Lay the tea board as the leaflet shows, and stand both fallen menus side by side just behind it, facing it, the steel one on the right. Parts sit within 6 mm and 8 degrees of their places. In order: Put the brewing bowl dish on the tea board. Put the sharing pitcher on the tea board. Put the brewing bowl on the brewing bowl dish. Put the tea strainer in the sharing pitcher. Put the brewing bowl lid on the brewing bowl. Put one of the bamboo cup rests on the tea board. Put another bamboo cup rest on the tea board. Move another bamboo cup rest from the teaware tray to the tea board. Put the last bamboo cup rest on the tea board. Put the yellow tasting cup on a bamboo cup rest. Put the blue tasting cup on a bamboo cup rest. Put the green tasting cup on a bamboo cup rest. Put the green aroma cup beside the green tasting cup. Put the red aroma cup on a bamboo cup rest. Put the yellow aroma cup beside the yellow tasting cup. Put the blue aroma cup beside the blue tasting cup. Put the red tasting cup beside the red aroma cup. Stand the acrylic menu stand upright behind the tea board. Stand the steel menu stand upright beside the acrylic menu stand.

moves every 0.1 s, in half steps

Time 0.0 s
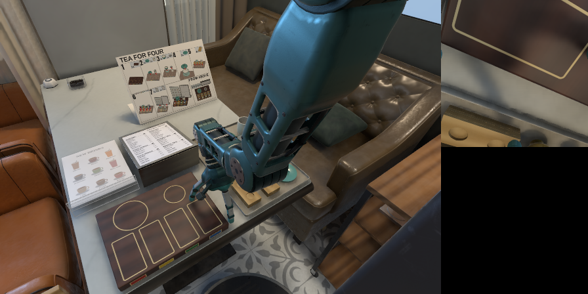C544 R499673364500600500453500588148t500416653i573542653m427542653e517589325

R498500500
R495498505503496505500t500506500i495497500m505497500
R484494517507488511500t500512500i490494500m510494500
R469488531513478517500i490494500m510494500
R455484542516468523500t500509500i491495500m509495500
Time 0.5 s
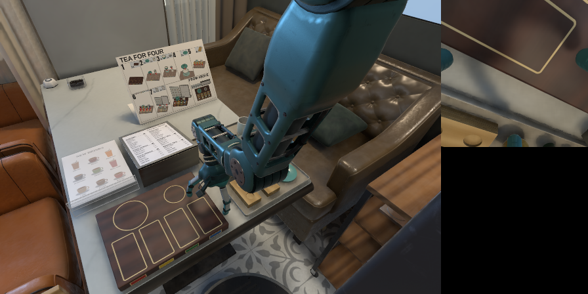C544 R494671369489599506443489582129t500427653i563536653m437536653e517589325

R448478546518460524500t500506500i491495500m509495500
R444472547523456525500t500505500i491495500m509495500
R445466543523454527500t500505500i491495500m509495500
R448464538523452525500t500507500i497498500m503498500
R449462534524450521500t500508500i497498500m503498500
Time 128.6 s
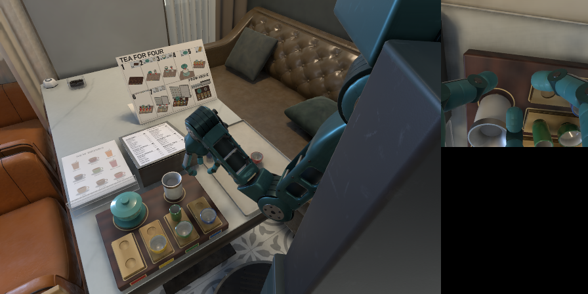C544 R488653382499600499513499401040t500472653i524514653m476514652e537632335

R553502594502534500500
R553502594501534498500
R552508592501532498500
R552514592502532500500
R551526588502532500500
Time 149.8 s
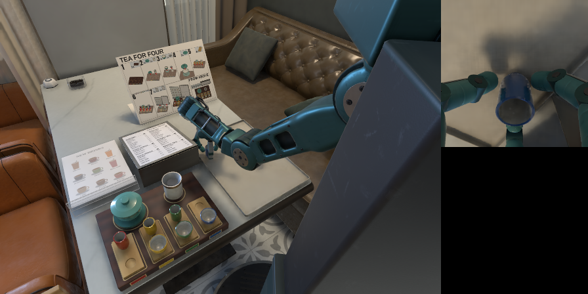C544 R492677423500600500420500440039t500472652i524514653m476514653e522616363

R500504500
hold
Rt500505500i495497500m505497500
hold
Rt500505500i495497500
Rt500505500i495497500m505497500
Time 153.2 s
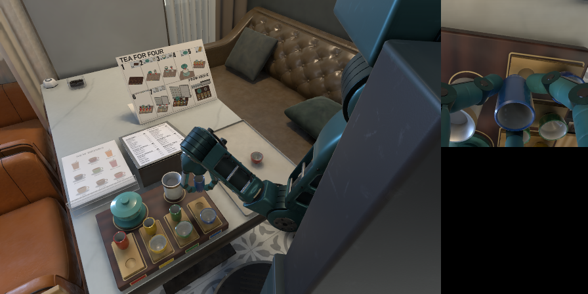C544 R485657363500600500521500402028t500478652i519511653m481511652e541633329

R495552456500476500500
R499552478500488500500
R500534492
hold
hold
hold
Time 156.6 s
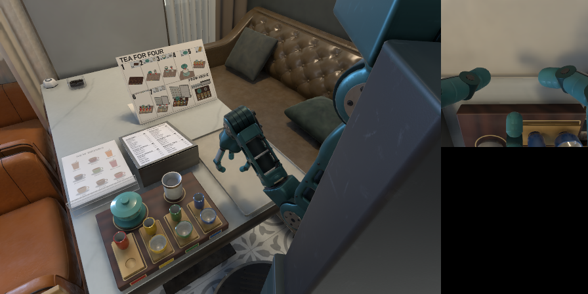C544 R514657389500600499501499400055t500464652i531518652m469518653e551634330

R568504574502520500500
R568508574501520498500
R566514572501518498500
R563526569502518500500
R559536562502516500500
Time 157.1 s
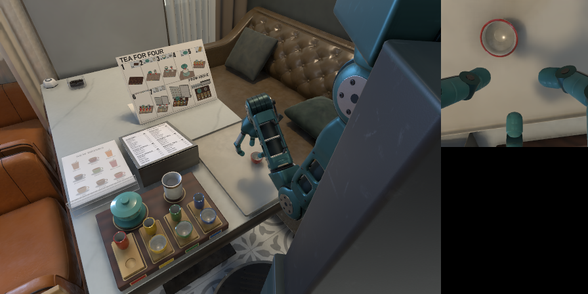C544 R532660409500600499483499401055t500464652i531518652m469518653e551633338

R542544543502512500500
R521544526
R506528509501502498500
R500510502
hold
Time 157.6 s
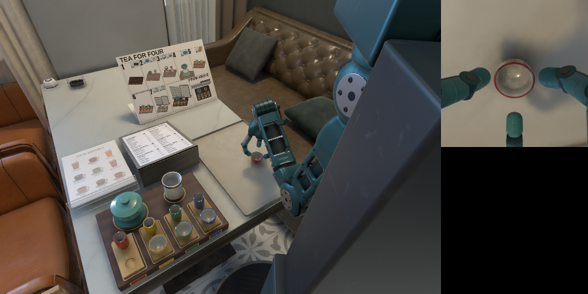C544 R538668415500600500478500403055t500464652i531518652m469518653e552633339

hold
R500518500
R500536500
R500540500
R500534500
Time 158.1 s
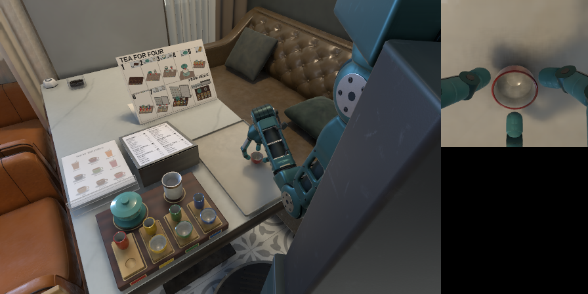C544 R538674415501600500478500403055t500464652i531518652m469518653e553634337

R500520500
hold
hold
Rt500503500i498499500m503498500
Rt500508500i493496500m505497500
Rt500505500i492495500
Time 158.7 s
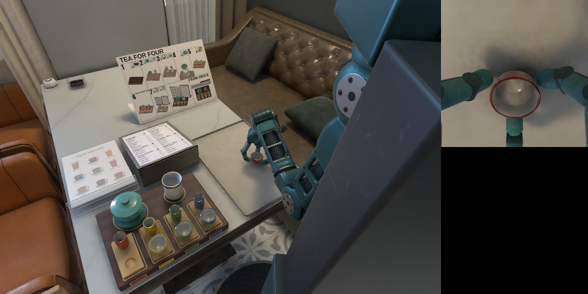C544 R538677415500600500478500403047t500469652i528516652m472516653e553634336

Rt500505500i496498500m505497500
Rt500504500m505497500
Rt500503499i497498499m504498499
Rt500506498i492495497m507496497
Rt500509497i487493495m511493495
Rt500509497
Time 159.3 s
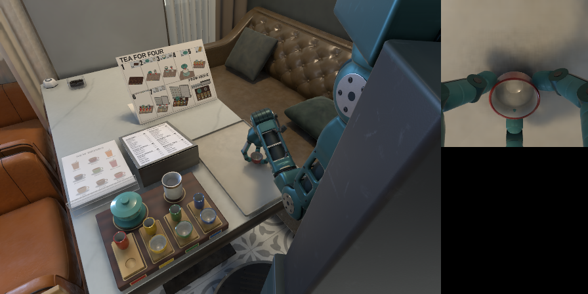C544 R538677415500600500478500403041t500471652i525514652m474515652e553634336

hold
Ri489494496
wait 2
R494472493500498500500
R483444484500492500500
R466436465500484500500
R449440447498476500500
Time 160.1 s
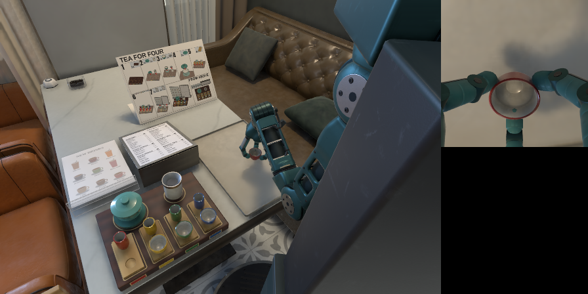C544 R534668411500600501484501401041t500472652i525514652m474515652e553634336

R438448435498470500500
R432460428500466500500
R430472425498464500500
R428476425498464500500
R428482425498464500500
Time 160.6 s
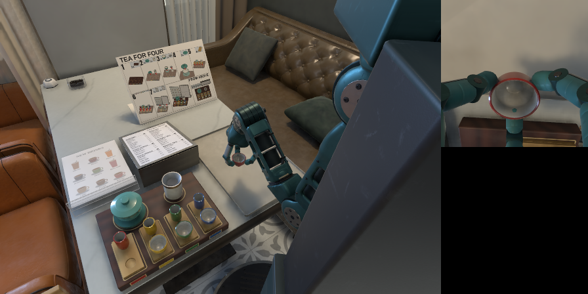C544 R516657392501600501515501401041t500472652i525514652m474515652e552634330

R427486423498464500500
R427488423498464500500
R427490423498464500500
R425492424499464502500
R425494424499464502500
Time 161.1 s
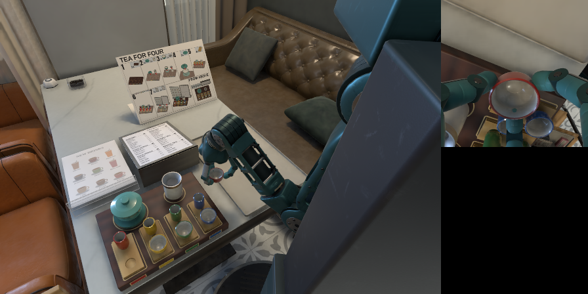C544 R496654371501600501547501412041t500472652i525514652m474515652e550634328

R425496424498464500500
R425496424498464500500
R425498422498464500500
R425500422498464500500
R425500424498464500500
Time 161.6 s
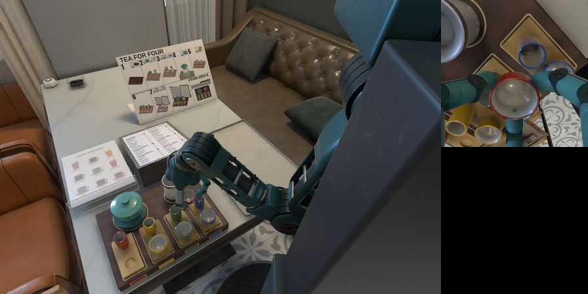C544 R476653351501600501574500432041t500472652i525514652m474515652e542633327

R425500424499462502500
R427502423499464502500
R427506422498464500500
R427510423498464500500
R428514425499464502500
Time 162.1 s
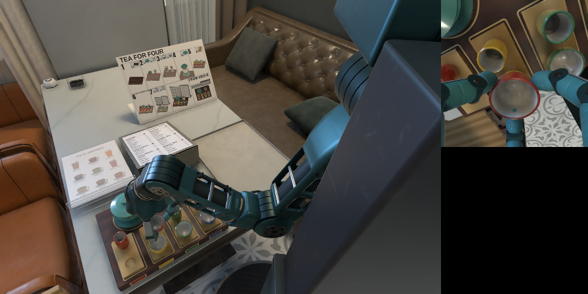C544 R456654330501600501592499461041t500472652i525514652m474515652e529630323

R430524427499466502500
R435534432498468500500
R452542450498476500500
R472542472499486502500
R489528488
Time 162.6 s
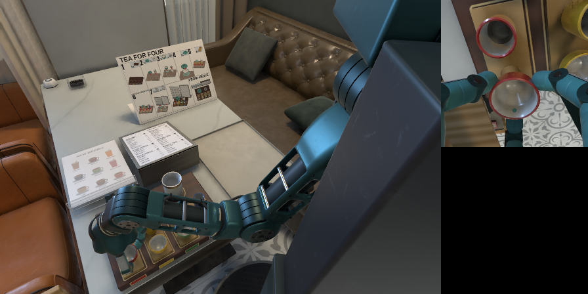C544 R442663314501600500599499486041t500472652i525514652m474515652e521626319

hold
hold
hold
R498510500
R500520500
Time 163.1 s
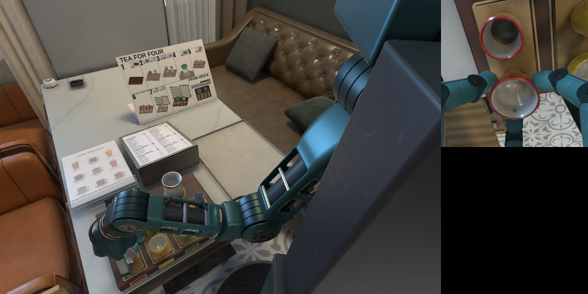C544 R441665314500600500599500486041t500472652i525514652m474515652e521627319

R500522502
R500518502t500506498i492495497m509496497
R500510500t500502499i497498499m503499499
Rt500499500i501500500m499500500
Rt500499500i501501500m499501500
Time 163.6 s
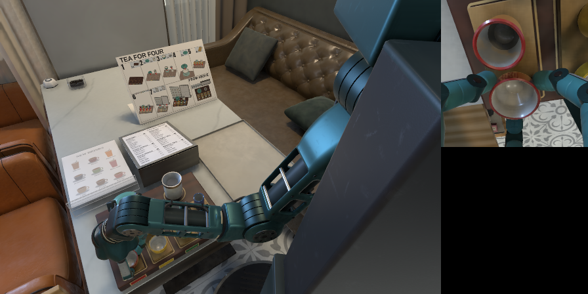C544 R441669314500600500599500486044t500470652i526515652m473515653e522627319

Rt500498500i502501500m498501500
Rt500498500i502501500m498501500
Rt500495500i504502500m496502500
hold
hold
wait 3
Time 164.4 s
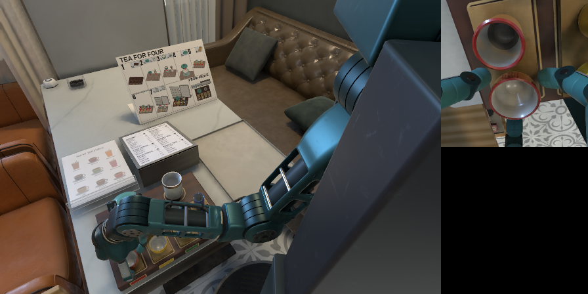C544 R441669314500600500599500486054t500465652i530518652m469518653e522627319

R500476500
R497448503500502500500t500503500i498499500m503498500
R489424515500510502500t500508500i493496500m508495500
R481416530501518504500t500512500i490494500m511494500
R469426543501526504500t500503500i498499500m502499499
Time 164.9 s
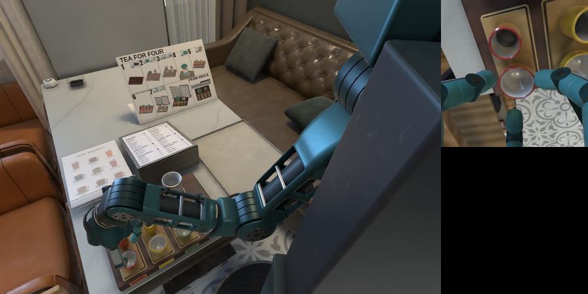C544 R439655317498600500598502479041t500472653i525515652m475515653e517625320

R461442551501534504500t500505498i494497498m506496497
R460458555503536503500t500502500i498499500m503499500
R460470553503536505500t500502500i498499500m502499500
R460478553504536507500t500503499i496498499m504498499
R460484555506536507500t500508497i490494496m509495496
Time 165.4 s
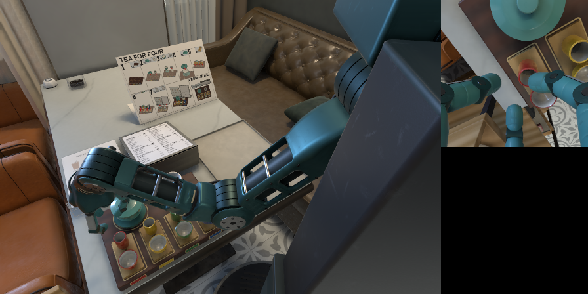C544 R428644332494600503585507448032t500476652i521512652m479512652e505617322

R460490555505536505500t500499500i500500501m499501500
R460492555505536505500t500500501i499499500m501500500
R460494553505536505500i503502503m497502503
R460498553505536505500i499499499m501499500
R460498553505534505500t500504498i494496497m506497498
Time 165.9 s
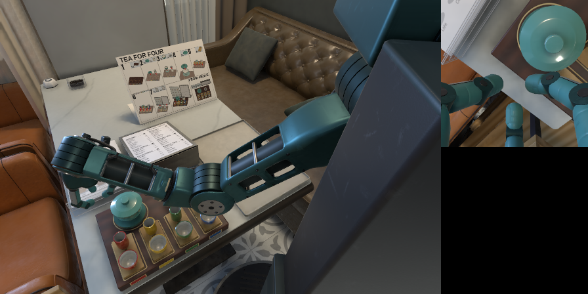C544 R417642347492599510562513423027t500478652i518511652m481511652e495608326

R463498550505532505500t500499501i501500501m499500501
R471500540505526505500t500499501
R478500526505518503500i504502502
R489498513502510501500
hold
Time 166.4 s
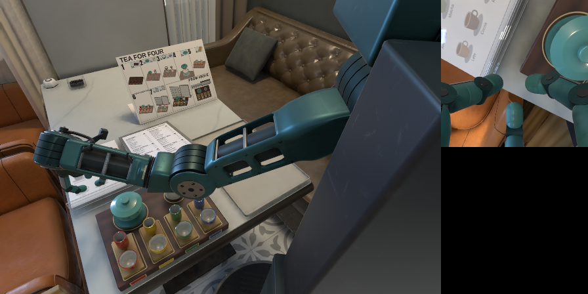C544 R410642357493599515544517412027t500478652i519511652m481511653e487598328

hold
hold
B501500501
B510500505
B525500513
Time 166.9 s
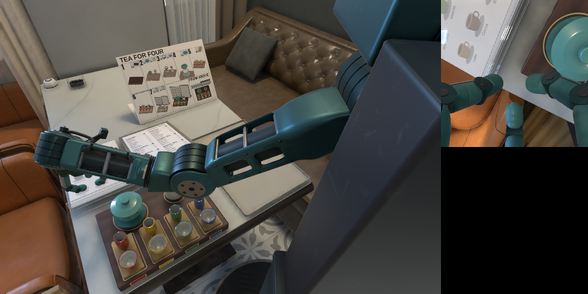C544 R410642358492598516545518412027t500478652i519511652m481511653e487598329

B539501521
B546501526
B545501524
B536501519
B520500511
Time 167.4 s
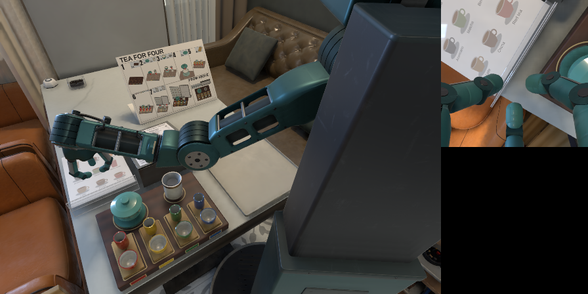C544 R408642369491599514552517416027t500478652i519511652m481511653e488598346

hold
hold
hold
hold
hold
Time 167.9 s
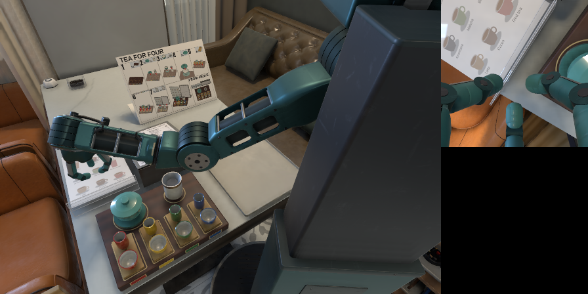C544 R408642368491599515552517416027t500478652i519511652m481511653e488598347

hold
hold
hold
hold
hold
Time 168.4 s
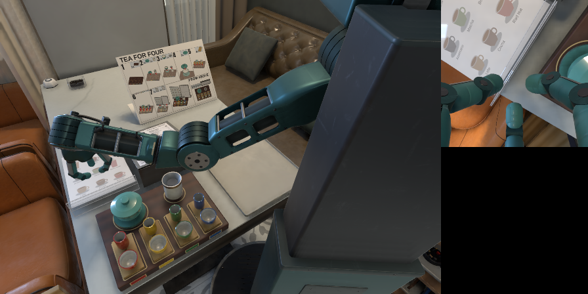C544 R408642368491599515552517416027t500478652i519511652m481511653e488598347

R500506502
R500518500e500518500
R500534500e500536500
R500546500e500544500
R500552500e502544500
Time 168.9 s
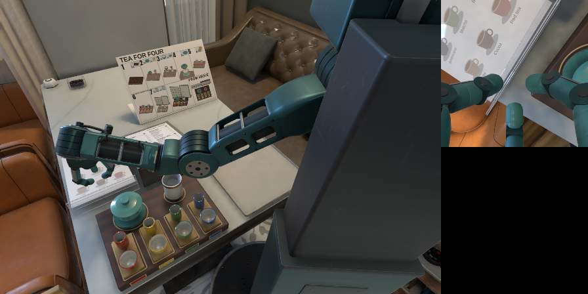C544 R408650368491599515552517416027t500478652i519511652m481511653e488605347

R500548500e502542500
R502540500e500542500
R500538500e500542500
R500536500e500542500
R500524500e498536500
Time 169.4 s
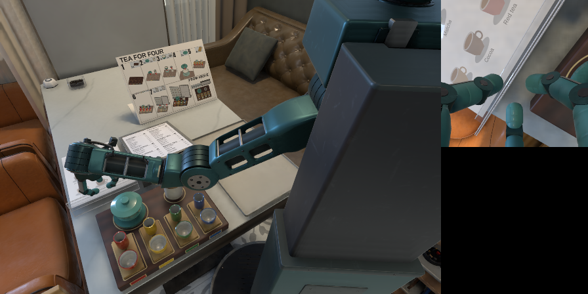C544 R408661368491599515552517416027t500478652i519511652m481511653e488616347

hold
R500500500
hold
hold
hold
R501522498
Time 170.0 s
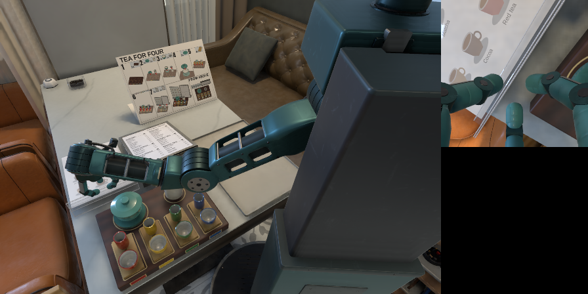C544 R408662368491599515552517416027t500478652i519511652m481511653e488618347

R501540496500498500500
R500540498
R499528502t500503500i498499500m503498500
R499514504t500505500i496498500m505497500
R499506504t500505500
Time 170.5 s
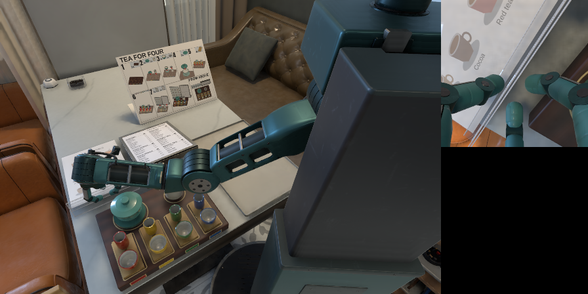C544 R408670368491599515553517417023t500480652i518510652m483510653e489620347

R499500502t500505500i496498500m505497500
Rt500505500i496498500m505497500
Rt500505500i496498500m505497500
Rt500501500i496498500m505497500
Ri496498500m505497499
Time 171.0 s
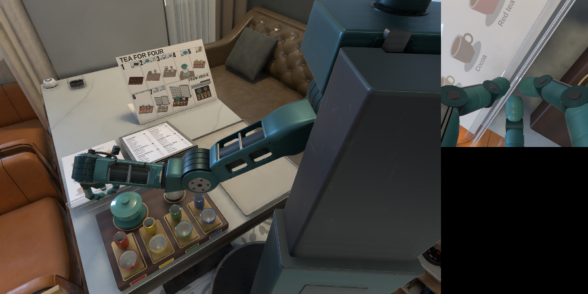C544 R408670369491599515553517417010t500486653i512507652m490506653e488619347

Rt500499499i496498500m505497499
Ri496497500m505497499
Ri496497500
R500500500i495497500m503498500
Rt500504499i495497497m506497497
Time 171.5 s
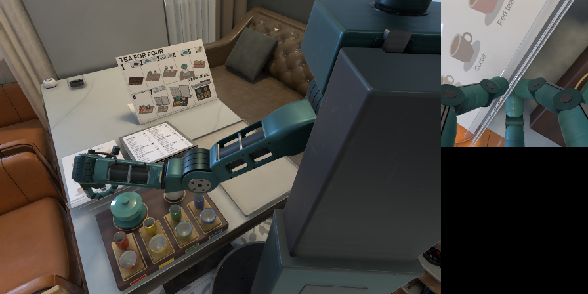C544 R408670369491599514553517417005t500484652i508504654m494504653e488619347

Rt500514494i483490488m517490488
Rt500522487i473485477m527484476
Rt500524485i471483474m530482472
Rt500525485m531482473
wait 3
R500498502
hold
